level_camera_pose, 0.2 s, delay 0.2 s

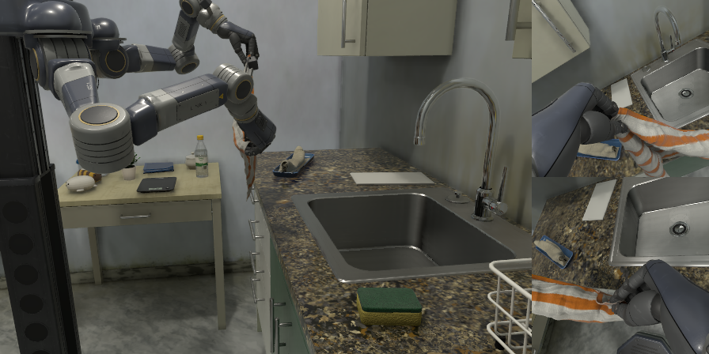R -43 212 1100, -37 54 76, 88 46 11, 0, tips 14 42 124, 22 50 126, 2 47 124, -13 47 122, -28 49 109. L -55 36 1312, 17 97 -17, -98 15 -13, 0, tips 13 -48 124, 22 -52 126, 2 -52 127, -12 -47 122, -28 -49 109. Base. Camera 1334, 0 27 96, 100 1 0
R489553525463554576588546511000t500500500i500500500m500500500r500500500l500500500 L486509578517597483402515487000t500500500i500500500m500500500r500500500l500500500 B500500500

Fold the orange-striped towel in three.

R489549518476571566597523509001t506531483i497478489m502493496 L483522583516593466402512487000t507466481i497523489m502513492
